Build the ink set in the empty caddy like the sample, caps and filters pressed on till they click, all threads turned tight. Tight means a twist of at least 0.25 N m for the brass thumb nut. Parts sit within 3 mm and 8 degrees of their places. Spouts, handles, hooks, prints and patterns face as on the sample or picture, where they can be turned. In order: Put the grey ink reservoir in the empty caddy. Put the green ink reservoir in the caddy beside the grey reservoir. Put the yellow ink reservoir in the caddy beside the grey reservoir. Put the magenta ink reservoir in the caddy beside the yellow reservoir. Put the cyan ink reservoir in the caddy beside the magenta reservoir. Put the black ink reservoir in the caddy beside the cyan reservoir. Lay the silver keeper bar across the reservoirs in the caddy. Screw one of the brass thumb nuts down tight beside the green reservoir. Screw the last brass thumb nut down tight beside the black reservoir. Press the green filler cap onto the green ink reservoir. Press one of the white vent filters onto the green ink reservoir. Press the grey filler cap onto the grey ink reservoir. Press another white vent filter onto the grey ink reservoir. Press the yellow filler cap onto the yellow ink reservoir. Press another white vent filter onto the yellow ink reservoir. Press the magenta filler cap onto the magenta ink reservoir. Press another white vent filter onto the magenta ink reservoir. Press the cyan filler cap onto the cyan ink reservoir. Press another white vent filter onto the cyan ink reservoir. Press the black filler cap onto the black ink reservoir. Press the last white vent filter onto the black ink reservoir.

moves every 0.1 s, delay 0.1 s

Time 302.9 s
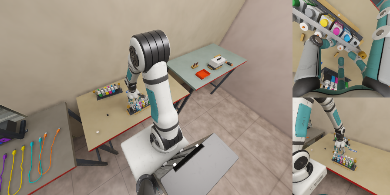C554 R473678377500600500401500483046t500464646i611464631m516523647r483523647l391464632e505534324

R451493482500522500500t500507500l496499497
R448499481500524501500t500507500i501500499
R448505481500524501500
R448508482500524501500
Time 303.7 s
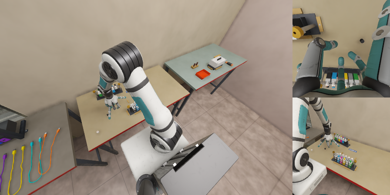C554 R431682362501600500412501547040t500472647i613463629m516523647r483523647l387463629e486541321

R458523485500520501500
R465525488500517501500
R477522492500511501500
R489517496500506501500
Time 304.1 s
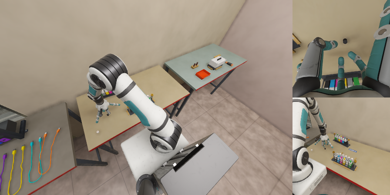C554 R414692356501600500428501569040t500472647i613463629m516523647r483523647l387463629e473552321

R497510498
R500505499
hold
hold
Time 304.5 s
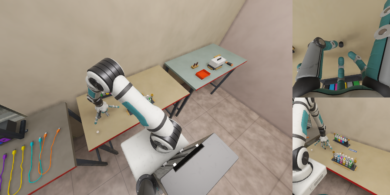C554 R412697355500600500430500572040t500472647i613463629m516523647r483523647l387463629e469556322

R502499500
hold
Rt500502500m499498500r501499500
R501501500t500505500m497495500r503496500
R501504500t500505500
R502508500t500505500m496495500r503496500
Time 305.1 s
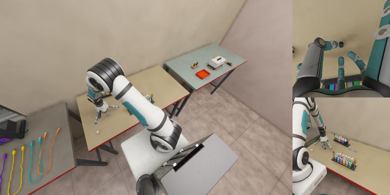C554 R412697355500600500430500572035t500475647i613463629m515520647r485521647l387463629e468556322

R502512500t500505500m496495500r503496500
R501514500t500505500m496495500r503496500
R501514499t500505500m496495500r503496500
R501510499t500505500m496495499r504496500
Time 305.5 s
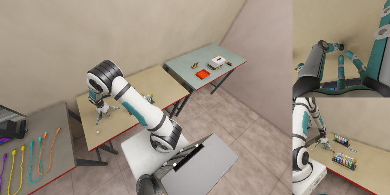C554 R412703355500600500430500572022t500481647i613463629m511515647r488516647l387463629e466560324

R502505500t500505500m496495499r504496500
R501501500t500505500m496495500r504495500
Rt500502500m500499500r503495500
Rt500500499
